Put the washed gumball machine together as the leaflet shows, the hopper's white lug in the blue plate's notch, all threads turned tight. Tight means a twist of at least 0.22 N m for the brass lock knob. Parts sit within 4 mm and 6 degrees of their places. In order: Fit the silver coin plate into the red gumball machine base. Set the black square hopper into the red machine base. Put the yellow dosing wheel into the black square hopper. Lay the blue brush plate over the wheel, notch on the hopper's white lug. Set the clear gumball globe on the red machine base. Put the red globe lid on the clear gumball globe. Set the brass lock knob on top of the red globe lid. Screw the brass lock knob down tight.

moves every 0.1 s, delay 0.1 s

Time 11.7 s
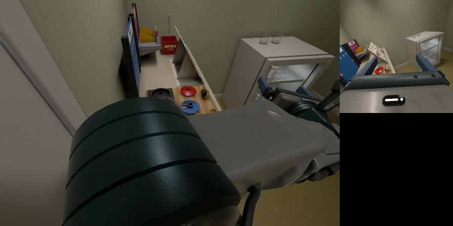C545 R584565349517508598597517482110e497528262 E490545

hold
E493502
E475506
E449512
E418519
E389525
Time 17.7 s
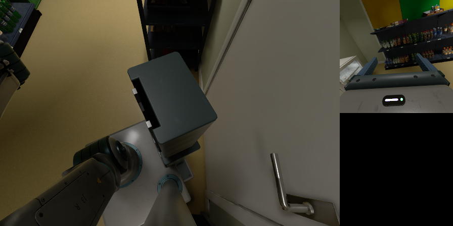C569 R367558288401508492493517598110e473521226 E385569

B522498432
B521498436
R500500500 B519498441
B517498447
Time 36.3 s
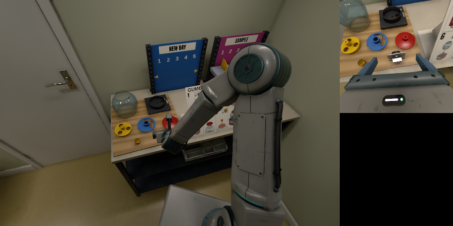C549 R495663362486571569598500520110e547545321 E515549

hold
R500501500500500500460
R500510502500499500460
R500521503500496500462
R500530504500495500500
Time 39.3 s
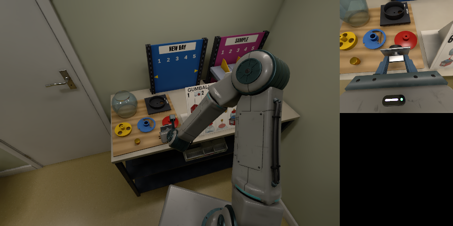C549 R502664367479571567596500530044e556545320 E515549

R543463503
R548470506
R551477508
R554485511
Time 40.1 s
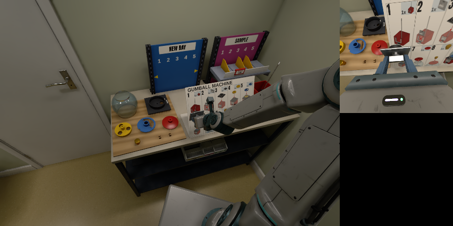C549 R541649375479571567595500530044e582534293 E515549

R556498513
R556498513
R555498514500501500500
R555498514
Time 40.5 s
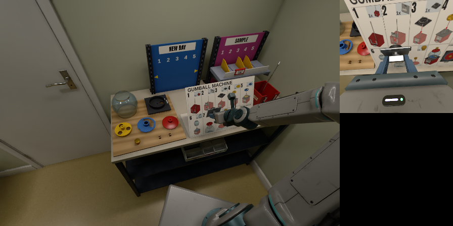C549 R567648381479571568596501529044e598541286 E515549

R555498513
R556498512
R556498512
R556498512
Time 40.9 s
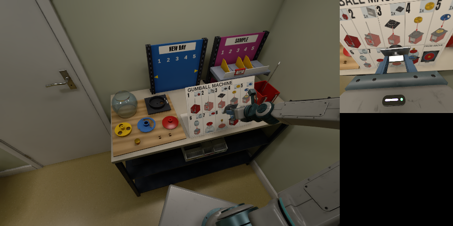C549 R587648386479571568596501529044e612550280 E515549

R556499510e527526488
R556499507e526527487
R556498504e524528487
R557499501e522527487
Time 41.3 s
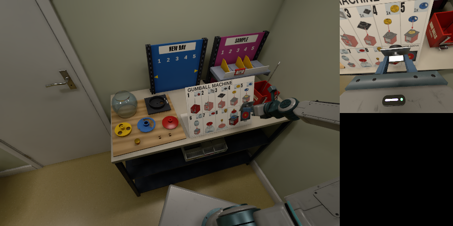C549 R613647390479571568596501529044e622560275 E515549

R557500499e520527488
R556500495e519527489
R554500493e516525489
R550500491e514523491
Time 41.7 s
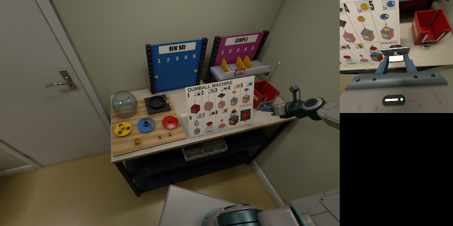C549 R634648389479571568596501529044e630571270 E515549

R544501492e511521495
R536501494e508517497
R526500496e505512499
R514499498e503507500
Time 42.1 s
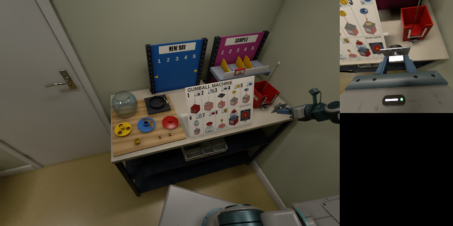C549 R651648387479571568596501529044e634579269 E515549

hold
hold
hold
hold
B501500500
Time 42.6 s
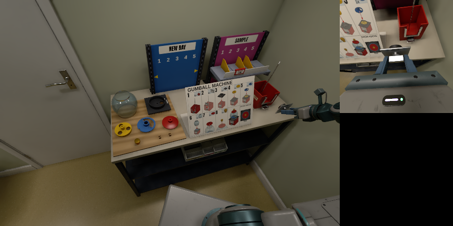C549 R653648386479571568596500529044e634579269 E515549

B508500500
B522500500
B538500500
B551500500
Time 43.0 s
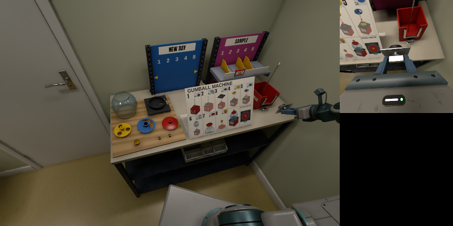C549 R653648387480570568596500529044e635579272 E515549

B558500501
B560500501
B557500501
B549500501
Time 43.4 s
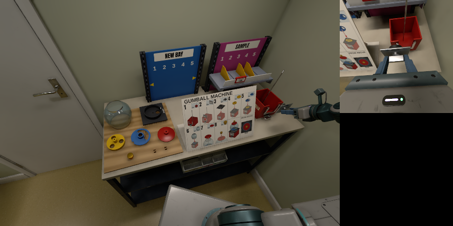C549 R653648386479571568596500529044e635579271 E515549

B536500500
B521500500
hold
hold
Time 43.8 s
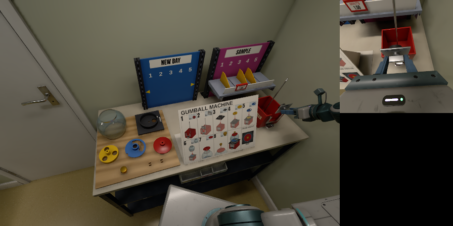C549 R653649386479571568596501529044e634579268 E515549

hold
hold
hold
hold
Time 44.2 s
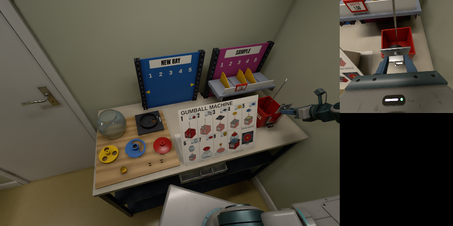C549 R653648386479571568596500529044e634579268 E515549

hold
R500508503
R501517506
R501522507501499500500
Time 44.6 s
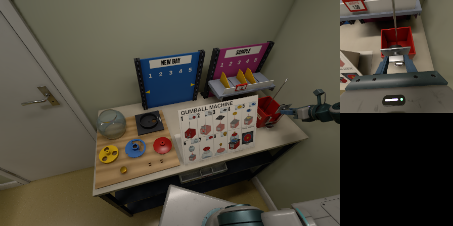C549 R653652388479571568596500529044e635581270 E515549

R502520506
R501515503
R500509502
R499507500
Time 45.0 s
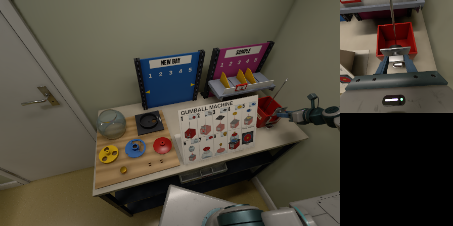C549 R654658389479570568596500530044e636586272 E515549

R499507500
R500508500500500500500
R500508500
R500511500
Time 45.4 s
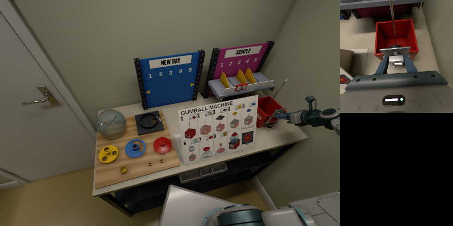C549 R654662389479570568596500530044e636588273 E515549

R500515500
R500518500e504514501
R500518500e504515501
R500515500e503512502
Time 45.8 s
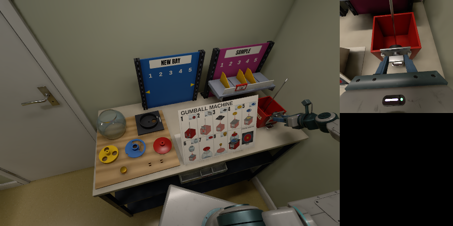C549 R654669389479570568596500530044e638593273 E515549

R500511500e502509501
R500508500
R499508500
hold
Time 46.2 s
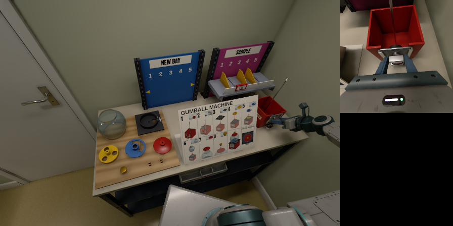C549 R654673389479570568596500530044e638596274 E515549

R500501500
hold
hold
R500501500500500500510
R500501500500500500507
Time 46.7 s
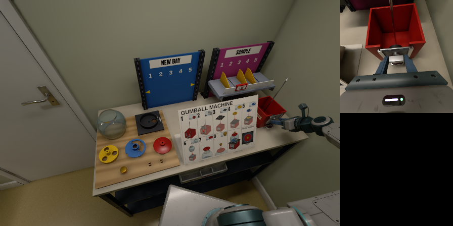C549 R654673389479570568596500530044e638596274 E515549

hold
hold
R501495496
R503486489
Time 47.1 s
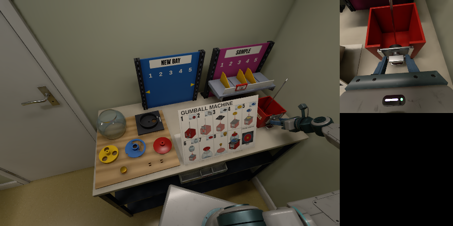C549 R654673389479570568596500530051e638596273 E515549

R502477484
R498472484499499500500
R487468490499498500500
R475465497498497499500
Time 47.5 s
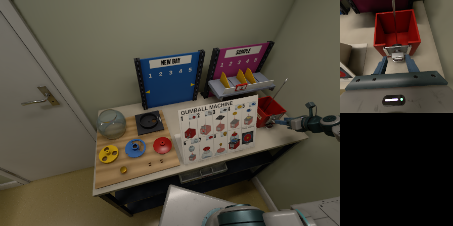C549 R653662383478571567595500531051e637586267 E515549

R465462501498496499500e488465496
R461459502498495500500
R461459502498495500479
R461458502498495500500
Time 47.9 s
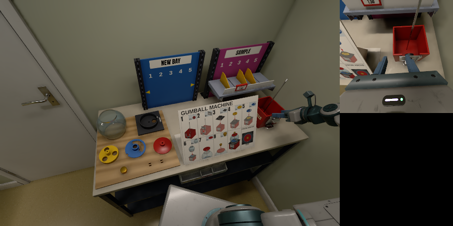C549 R638646383475573564593500536037e631572266 E515549

R460458503498495500500
R461459502498495500500e481471500
R460459503498495500500e480473500
R458461504498495500500e479474502
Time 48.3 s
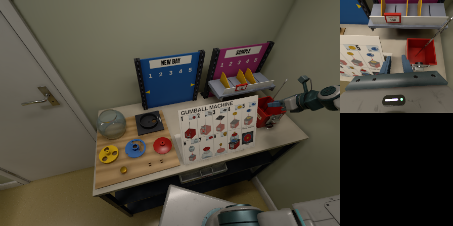C549 R622629384471575560591501542030e622558266 E515549

R455465505498495500500e479474505
R452470507498495500500e479477507
R449477508497494499500e479480511
R446484510496493499500
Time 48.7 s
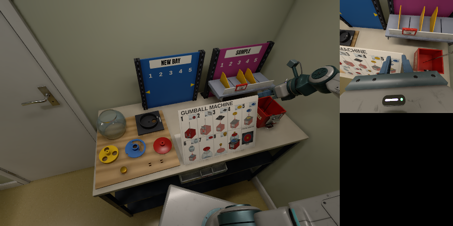C549 R602616387468577555587501549030e613548269 E515549

R446493512495493498500
R446501513495493497500
R446508513495492497500e482493529
R447514514495492497500e485498532
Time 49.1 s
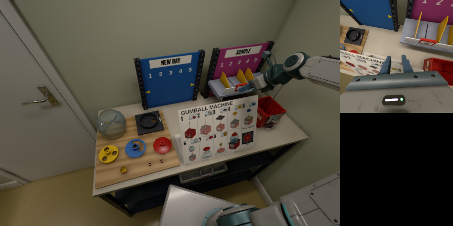C549 R579615391465582546582502558030e604543280 E515549

R449519514495493497500e485501535
R449521515495494497500e482503536
R449521514495494497500e481505537
R451521515495493497500
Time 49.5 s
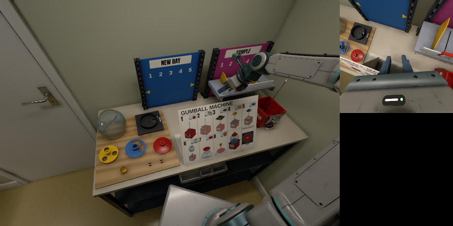C549 R558624397465586536576503565030e597544295 E515549

R451522514495493497500
R450523513495493497500
R450523512495493497500e477513537
R451524511495493497500e477516536
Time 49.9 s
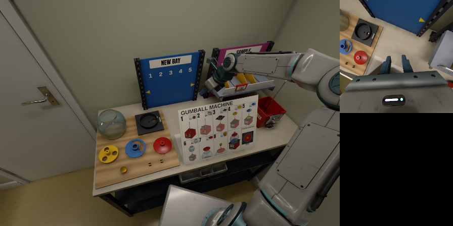C549 R537633402466590526569505573030e587548310 E515549

R451525509497493498500e477517534
R450525508499493499500e477517530
R450526507501492500500e478518528
R451527506502491501500e479519526
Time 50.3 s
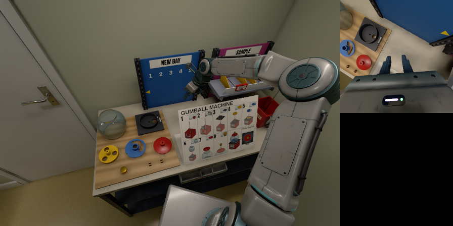C549 R517644406465592520561506579030e578556324 E515549

R451529504503491501500e479519524
R451529502504491501500e479520523
R451530500504491502500e477521522
R452530500503491502500e476522521
